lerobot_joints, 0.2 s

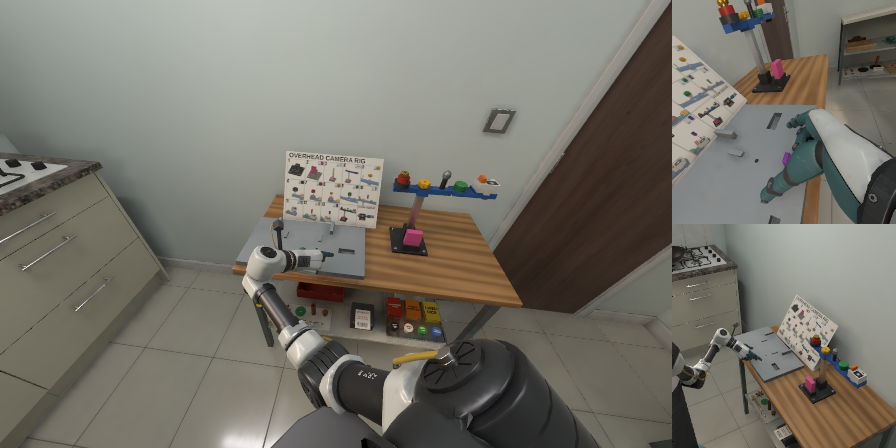R joints 30 -3 68 -62 -95 151, 531 -380 69, 51 -57 -65, -74 -67 1, 72, tips 15 -13 123, 15 106 124, 7 44 74, -10 40 66, -22 39 60. Torso joints 295. Base. Head -41 36. Camera 95 -60 645, 56 -53 -63, -66 -75 5
{"j1.pos": 29.9, "j2.pos": -2.8, "j3.pos": 68.4, "j4.pos": -62.2, "j5.pos": -95.2, "j6.pos": 150.8, "grip.pos": 75, "thumb_x.pos": 15.3, "thumb_y.pos": -12.8, "thumb_z.pos": 122.6, "index_x.pos": 15.3, "index_y.pos": 105.7, "index_z.pos": 123.6, "middle_x.pos": 6.5, "middle_y.pos": 43.6, "middle_z.pos": 74.3, "ring_x.pos": -9.9, "ring_y.pos": 40.1, "ring_z.pos": 65.9, "little_x.pos": -21.6, "little_y.pos": 39.2, "little_z.pos": 59.6, "t1.pos": 295.5, "forward.pos": 0.0, "left.pos": 0.0, "turn_left.pos": 0.0, "pan.pos": -41.1, "tilt.pos": 36.0}

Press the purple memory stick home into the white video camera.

{"j1.pos": 29.2, "j2.pos": -2.7, "j3.pos": 70.2, "j4.pos": -61.7, "j5.pos": -94.4, "j6.pos": 148.6, "grip.pos": 59, "thumb_x.pos": 15.3, "thumb_y.pos": -0.8, "thumb_z.pos": 124.6, "index_x.pos": 15.3, "index_y.pos": 91.7, "index_z.pos": 125.6, "middle_x.pos": 6.5, "middle_y.pos": 43.6, "middle_z.pos": 74.5, "ring_x.pos": -9.9, "ring_y.pos": 40.2, "ring_z.pos": 65.7, "little_x.pos": -20.7, "little_y.pos": 39.2, "little_z.pos": 58.8, "t1.pos": 295.5, "forward.pos": 0.0, "left.pos": 0.0, "turn_left.pos": 0.0, "pan.pos": -41.0, "tilt.pos": 36.1}
